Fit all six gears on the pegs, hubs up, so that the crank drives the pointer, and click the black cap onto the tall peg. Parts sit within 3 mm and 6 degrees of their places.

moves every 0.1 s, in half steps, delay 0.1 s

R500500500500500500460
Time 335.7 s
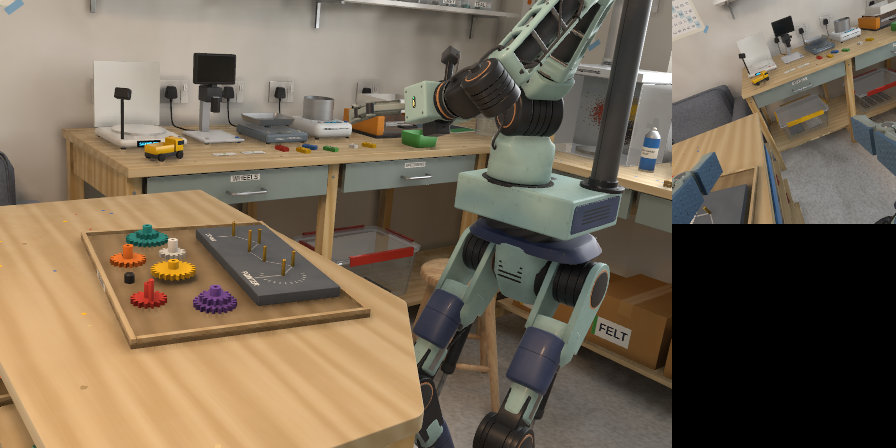C516 R528544574453532582587505549138e613467562

R492502499500496498460
R478504500499492496460
R457510497497482492460
R435516497496474487460
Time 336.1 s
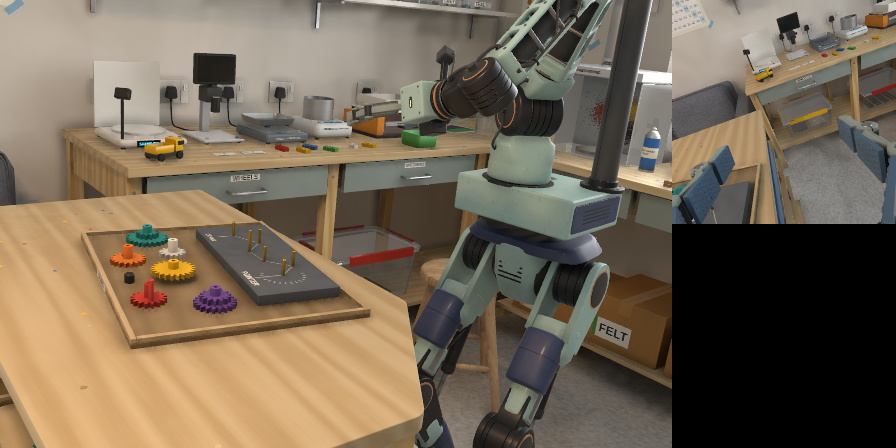C516 R524545574450533580585503552109e612467563

R420518497495468485460
R414518494493464485460
R416518494493464483460
R418518493493464483474
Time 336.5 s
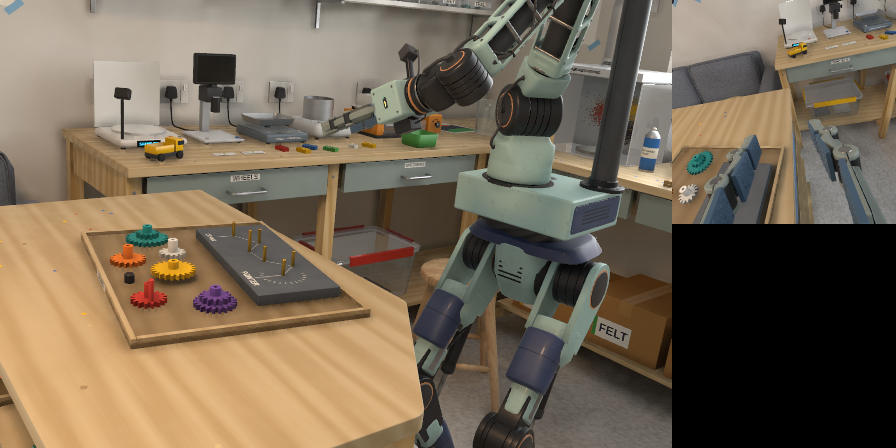C516 R507549573437543565570496571051e607463567

R416518494493464485500
R416518494493464485500
R416518494493462483500
R416518494493462483500
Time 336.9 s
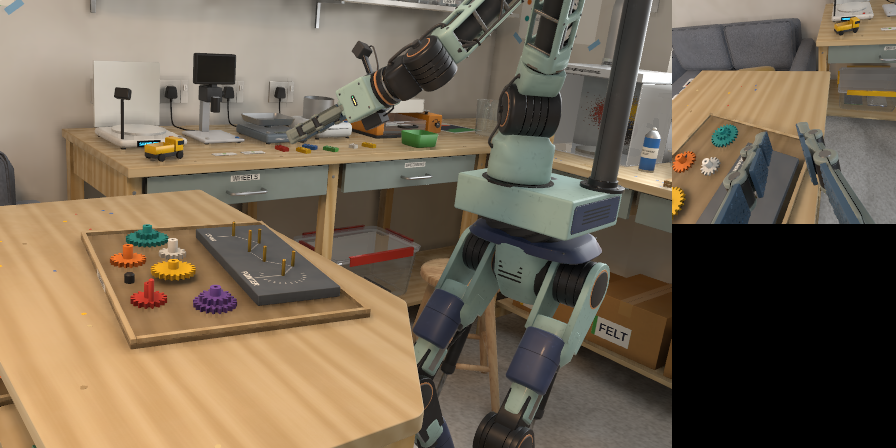C516 R489553572429554545549492587033e599460573

R416518496493464485500
R416518494493464485500
R416520494493464483500
R415522492493464483500
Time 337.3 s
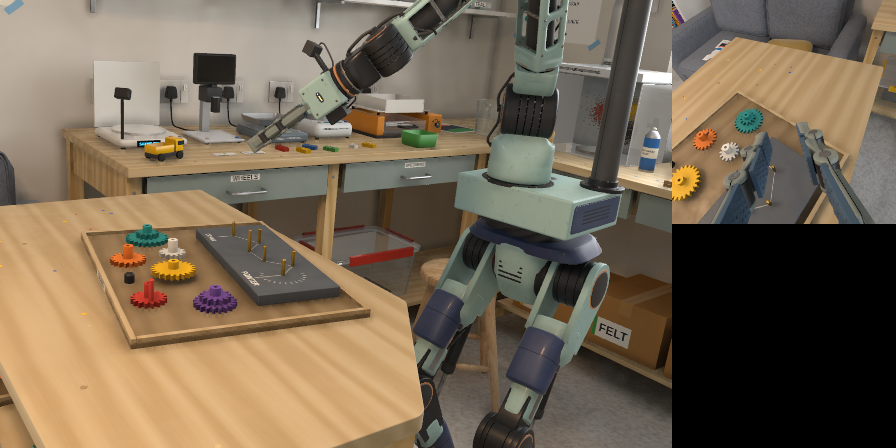C516 R470558571428565524524491597033e589459577

R422522493494466487500
R432520493494470489500
R440520494496474488500
R440524494496476488500
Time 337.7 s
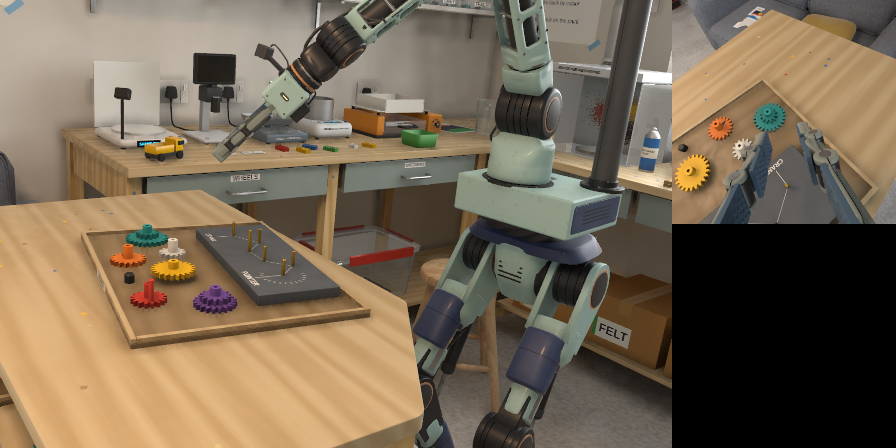C516 R453564569433574504498493600033e569461587

R438530492494474489500
R436534492494474489500e417532561
R438540492494476491500e419540558
R443546487496478490500e417548563
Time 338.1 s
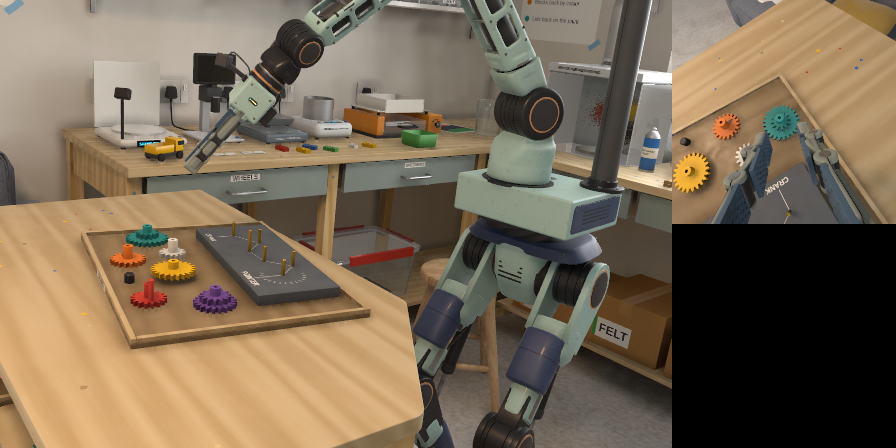C516 R440572567440579490480497598033e551468600

R458540493497484492500e436542553
R475528496495490497500e462530537
R489514496e481516519
Re493504507
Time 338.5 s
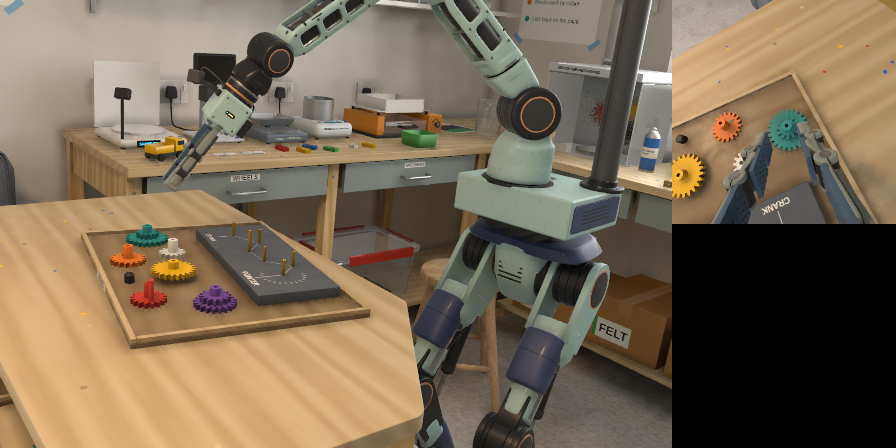C516 R433578566444581484472500596033e541475608

hold
R500500502500500500500
hold
R496508499
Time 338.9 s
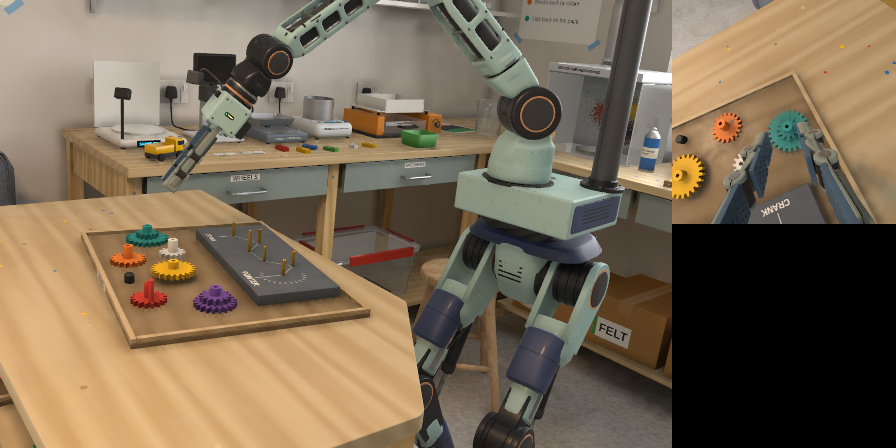C516 R433578566444581484472500596033e541474608

R489520496
R481540495
R475556494
R474558492
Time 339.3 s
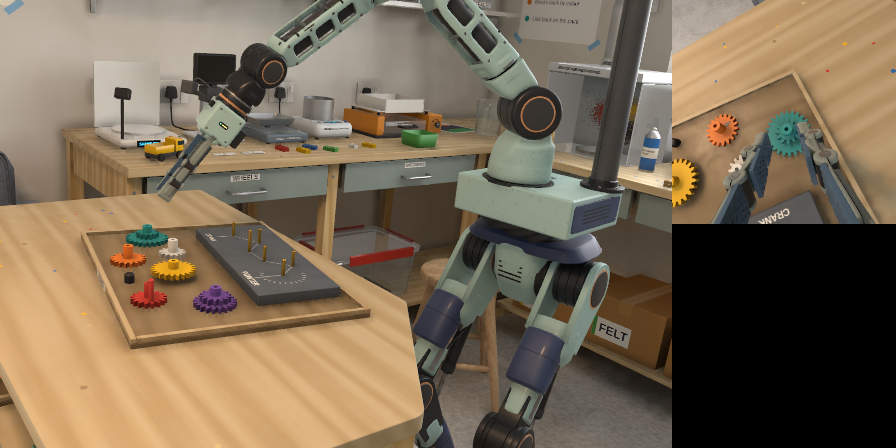C516 R430584565444581484472500596033e538478607

R476552492
R479542493
R479534495
R485524494
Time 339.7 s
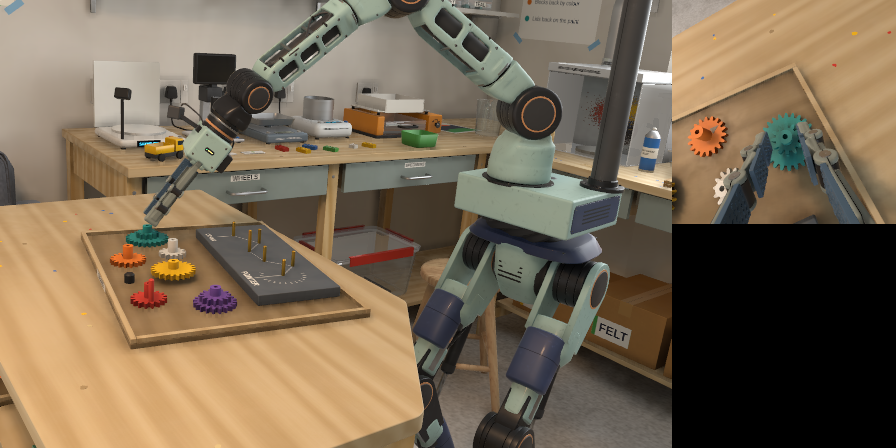C516 R425595563444581484472500596033e531486604

R491516497
R496506499
hold
hold
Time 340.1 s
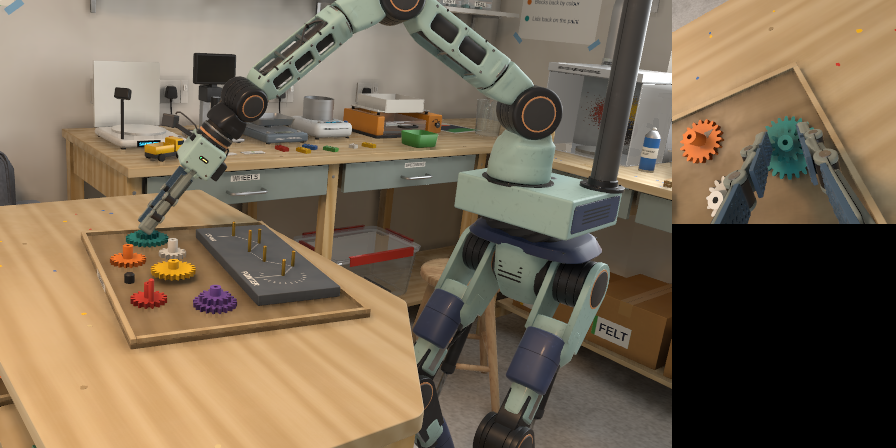C516 R423598563444581484472500596033e529490603

R500500500500500500467
hold
hold
hold
hold
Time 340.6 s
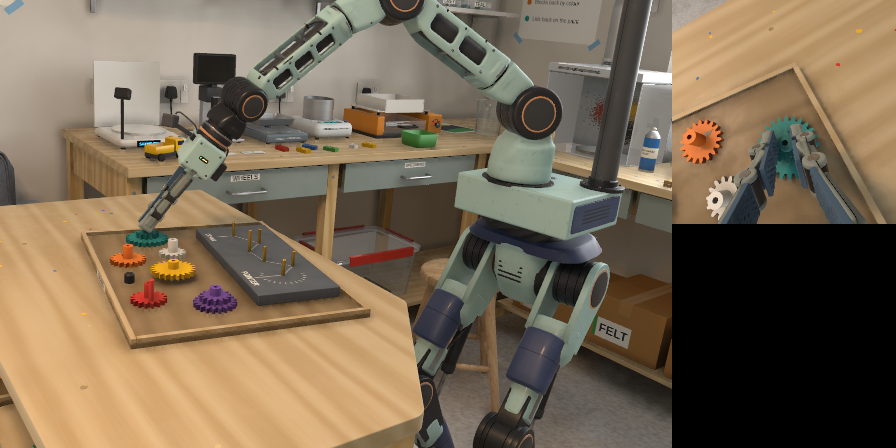C516 R423598563444581484472500596017e529490603

hold
hold
hold
R500484500
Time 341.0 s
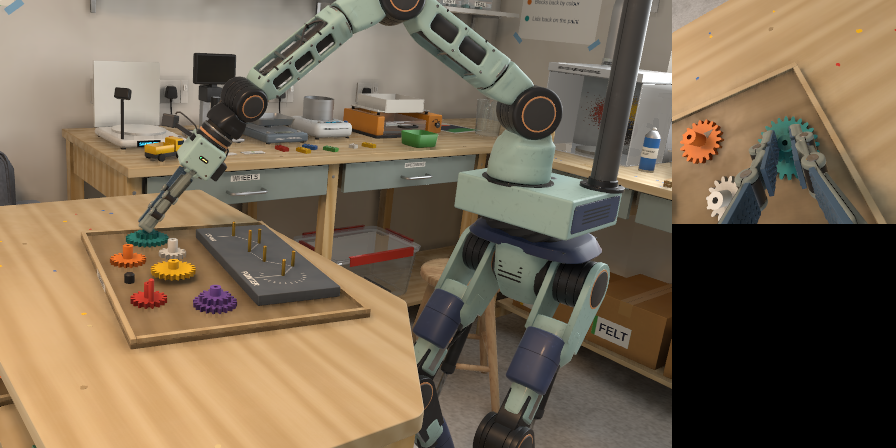C516 R423598563444581484472500596016e529490603

R500464500
R504436499
R514420498500498500500
R544432497500496500500
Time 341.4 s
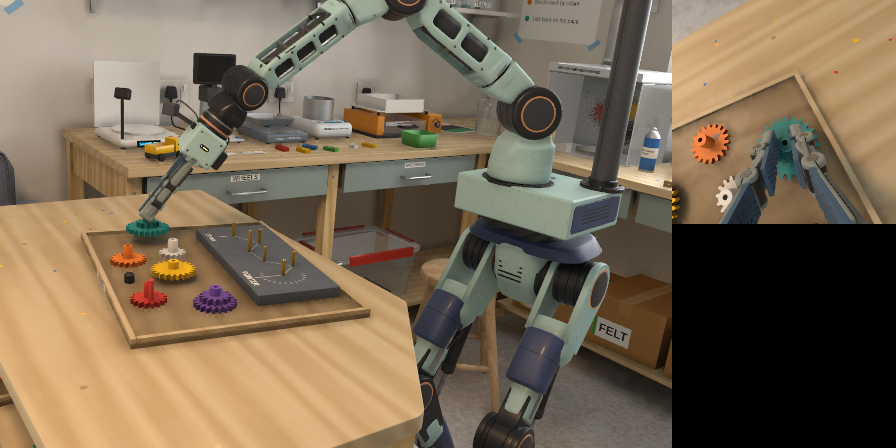C516 R424588563444581484472500596016e533484606

R576458493500494500500
R596482490500492500500
R601494487502492498500
R602502489502492498500
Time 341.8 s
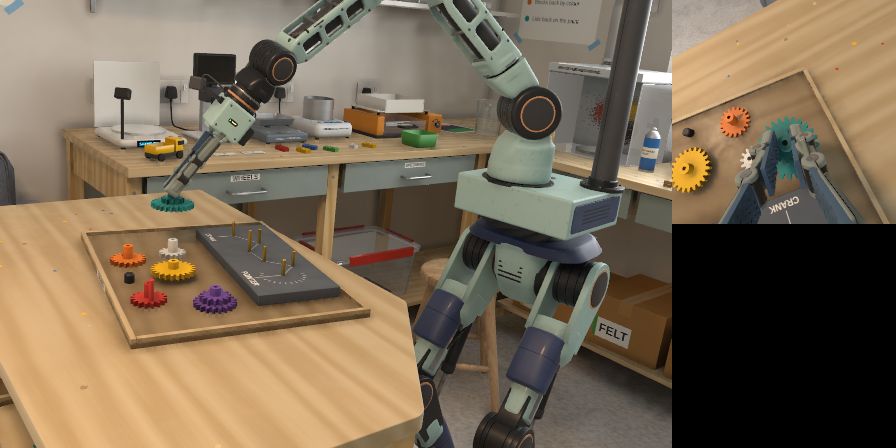C516 R441580561444581481467500594016e546470606

R602504489502492498500
R604504489500492498500
R597504488500492498500
R584510490502494498500
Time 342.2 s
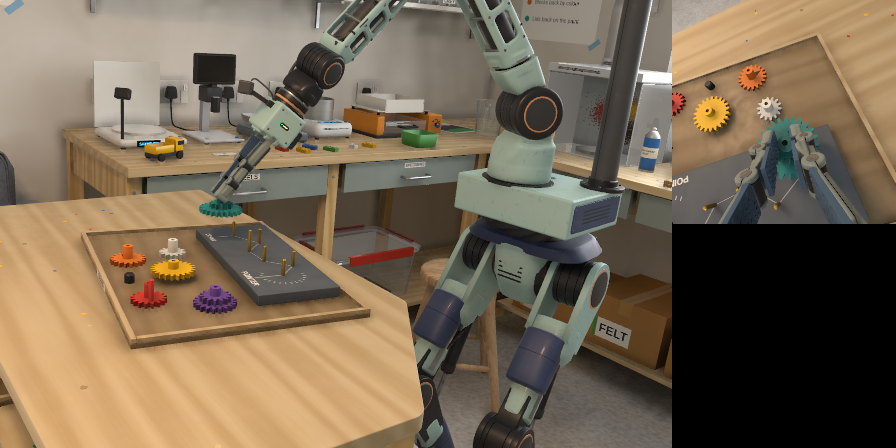C516 R460580559445581478462500593016e556463604

R566514493502496498500
R542518495500496498500
R520518497
R508512499
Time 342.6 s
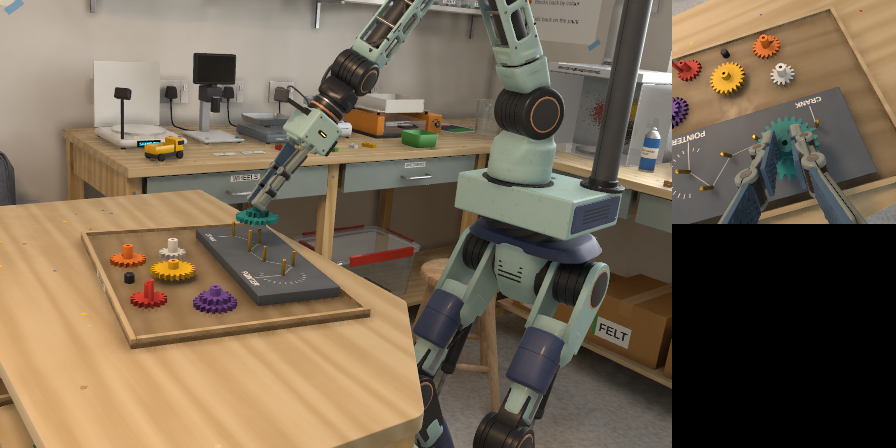C516 R475583558447581476458500591016e565459598

R502504500
hold
hold
R500506500
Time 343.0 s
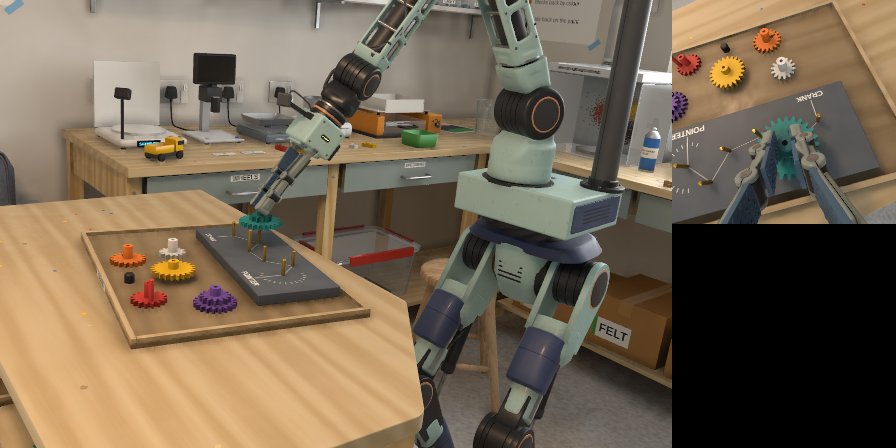C516 R476584558447581476458500591016e565459598

R500512500
R498516500
R498516500
R500520500
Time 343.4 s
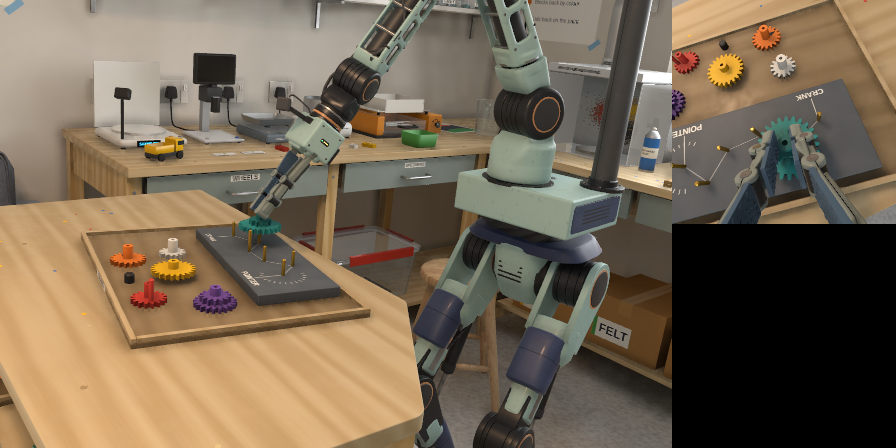C516 R476586558447581476458500591016e564460596

R500524500
R500522500
R500518500
R500514500
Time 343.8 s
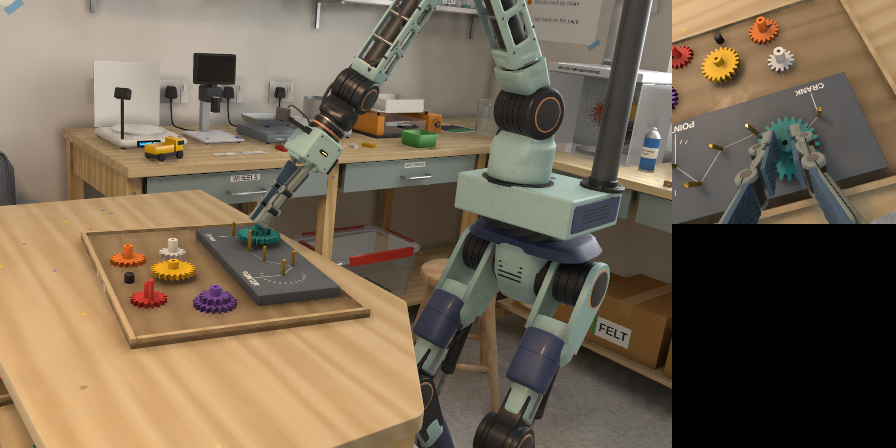C516 R475591558447581476458500591016e562462592

R500510498
R500506500
hold
hold
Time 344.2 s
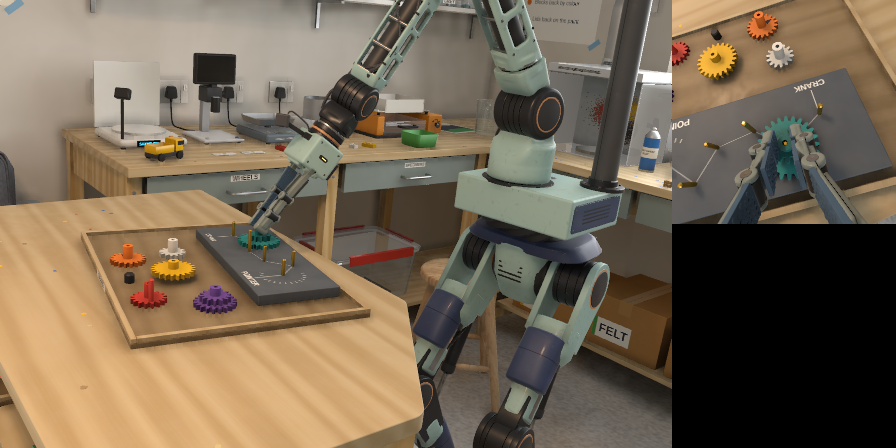C516 R476593558447581476458500591016e561464590

R500502500500500500512
hold
hold
hold
R500490500
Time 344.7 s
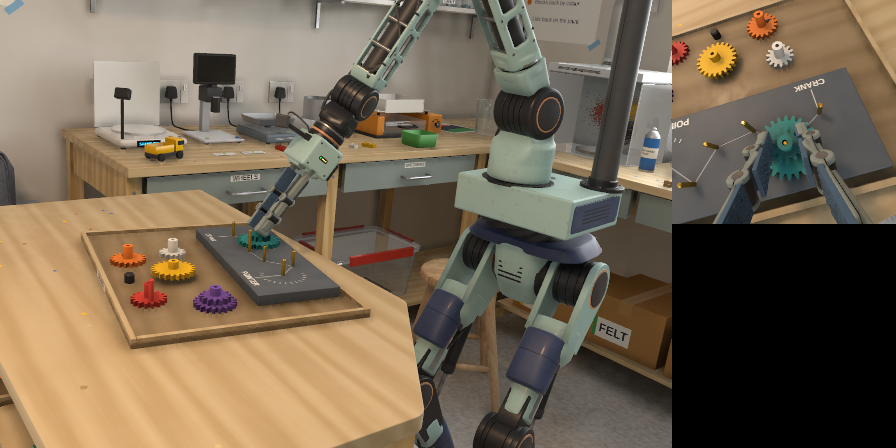C516 R476593558447581476458500591028e561464589

R500472498
R498460478500498500500
R496458442500492500500
R491468412500488500504
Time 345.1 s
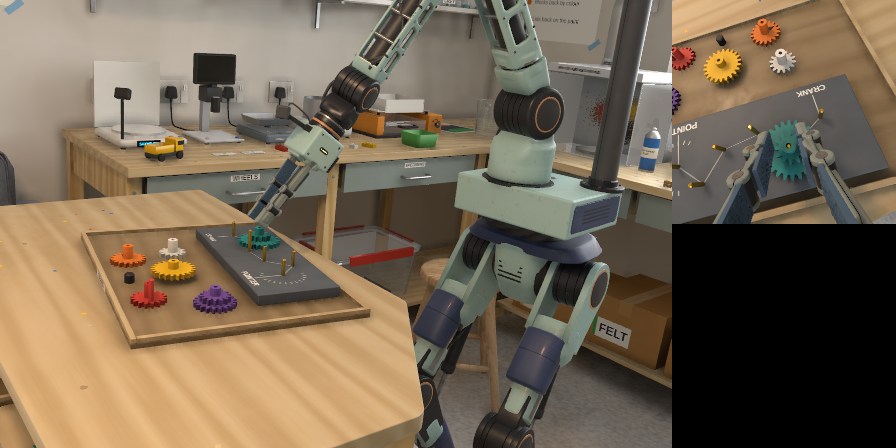C516 R475588556447581475458500591028e563461593

R491484396500484500500
R492498390500484500500
R491502386500484500500
R491502386500484500500
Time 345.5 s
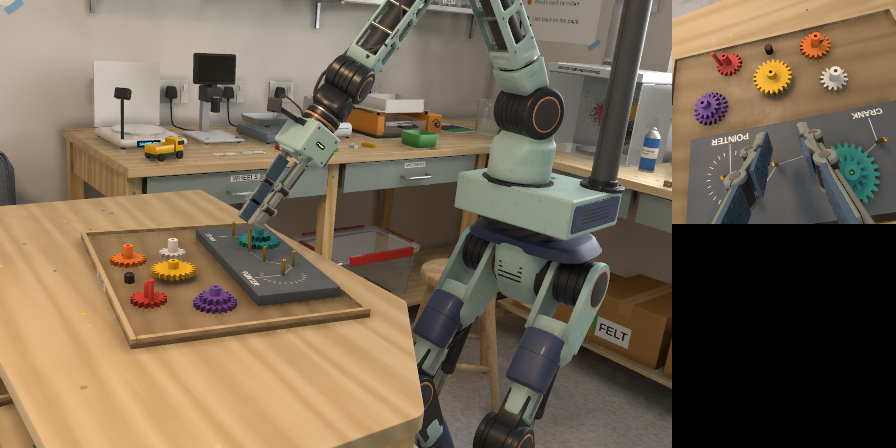C516 R474584531451582470447500585032e558466590

R490502392498484502500
R493506400498484502500
R496512414498486500500
R495514434498490500500
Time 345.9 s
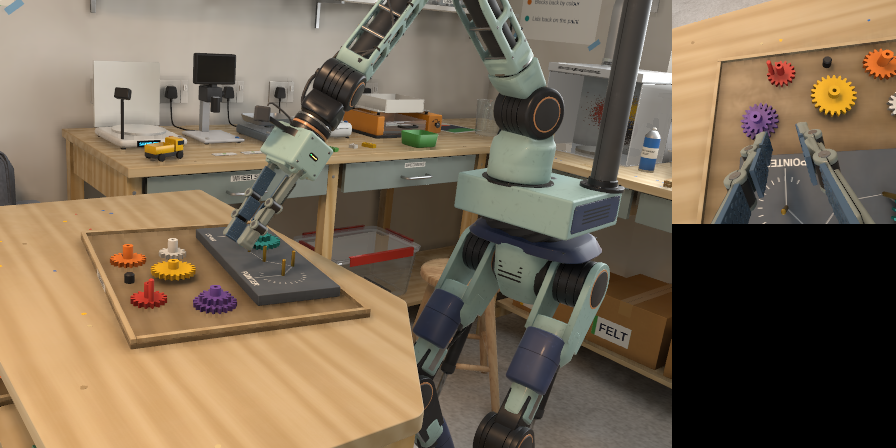C516 R472585511454582465439499579032e552472585

R495514458498494502500
R498508478498496502500
hold
R500500500
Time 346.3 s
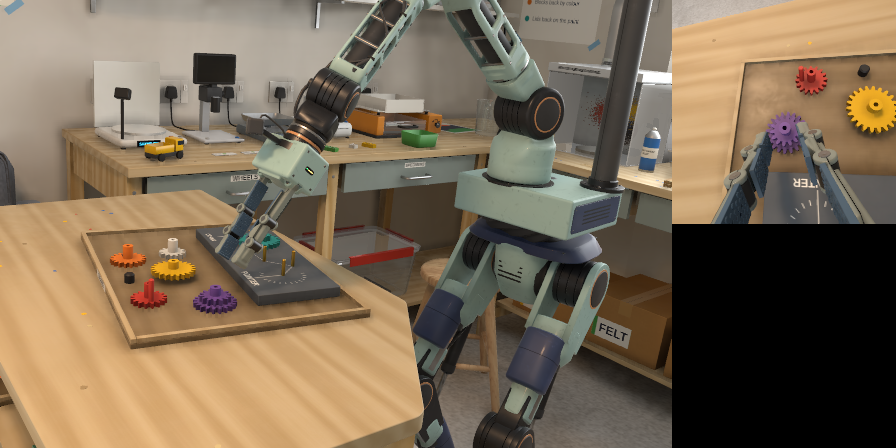C516 R471588500456581462434499575032e548477581

hold
hold
R493514495
R484528489
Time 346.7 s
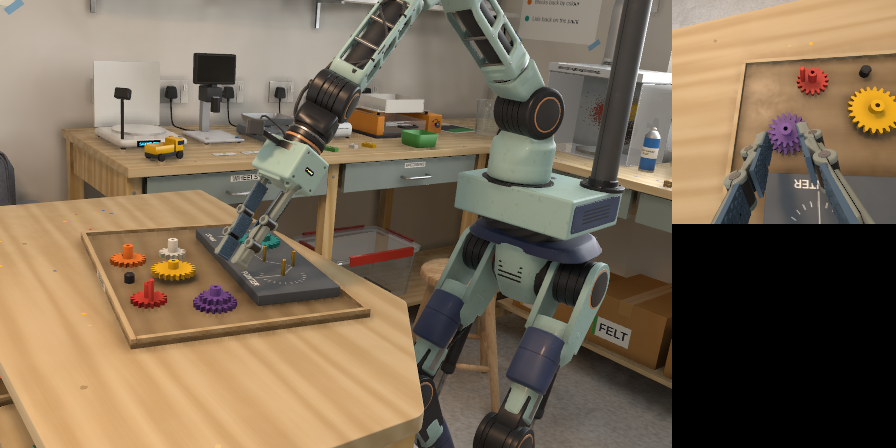C516 R471588500456581462434500575032e548477581

R479540483
R479540481
R484532487500500500500
R490520491
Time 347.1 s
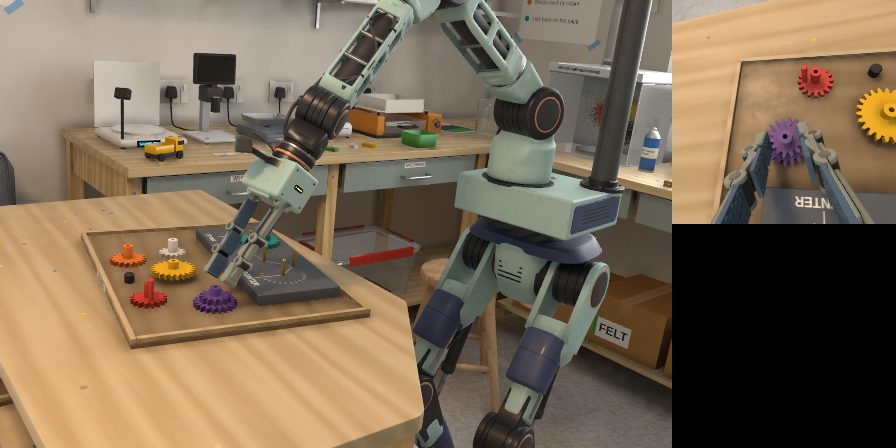C516 R468595497456581462434500575032e544484577

R495508497
hold
hold
R500500500500500500468
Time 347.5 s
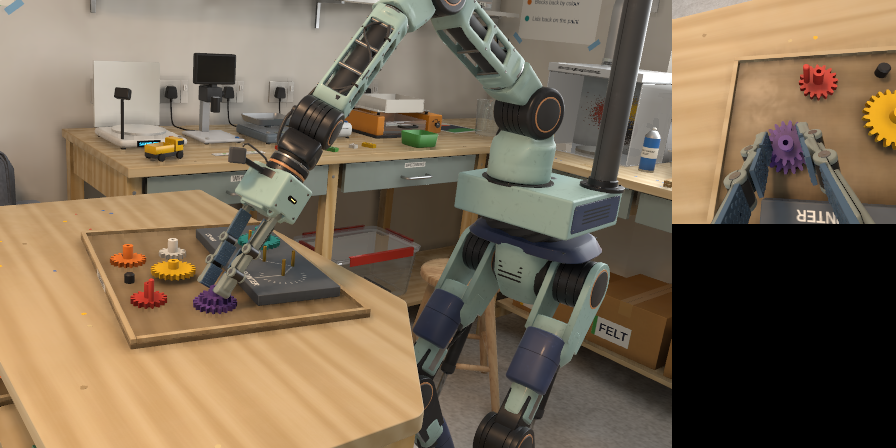C516 R466598496456581462434500575032e542486575

hold
hold
hold
hold
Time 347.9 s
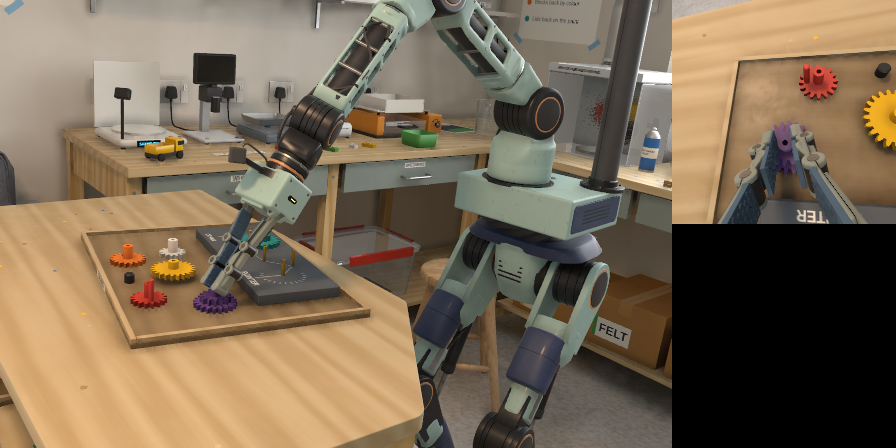C516 R466598496456581462434500575016e542486575

hold
hold
hold
R500484500
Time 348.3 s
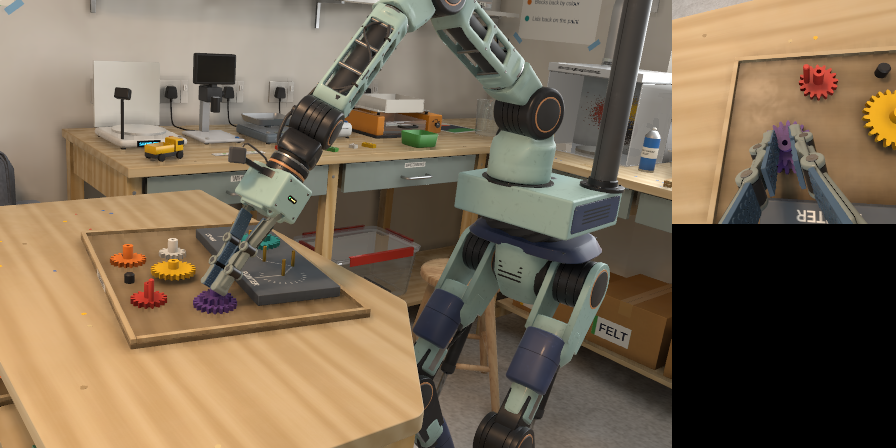C516 R466598496456581462434500575015e542486575

R500464502
R503436504e511470527
R506420511e516460536
R515430540e524450547
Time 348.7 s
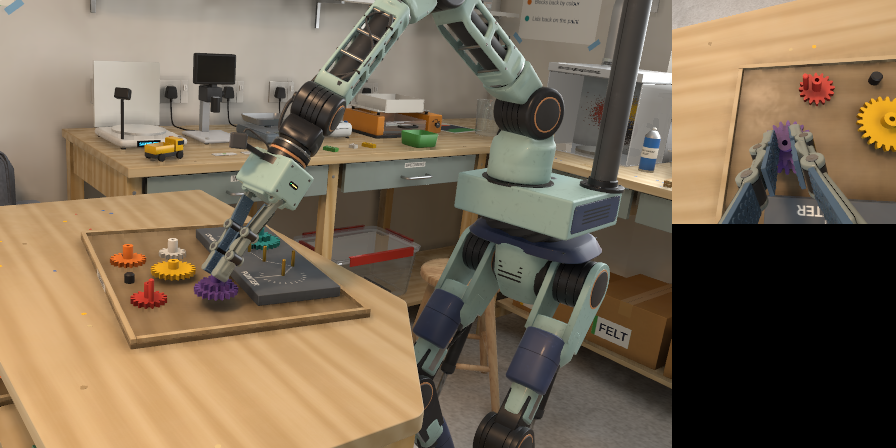C516 R466588496456581462434500575015e545480581

R526456571
R531482588500502498500
R534498594
R534504596502502498500
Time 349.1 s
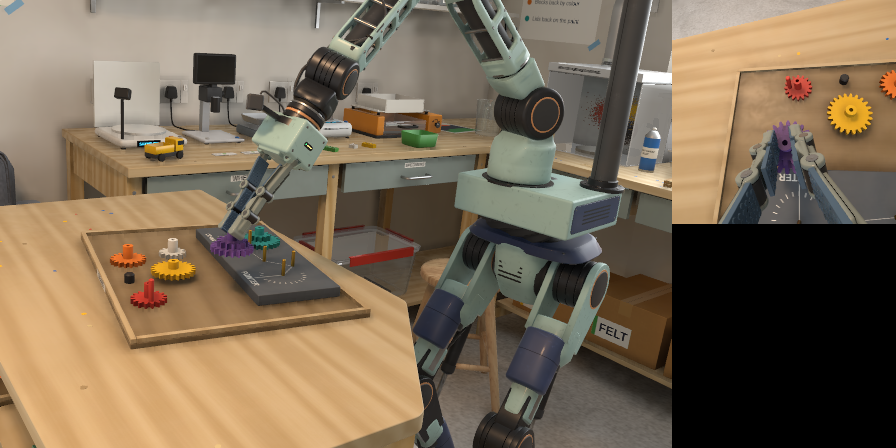C516 R472579512455581462435500576015e552469592

R534506594502502500500
R530510580
R523516563
R513520538502502498500
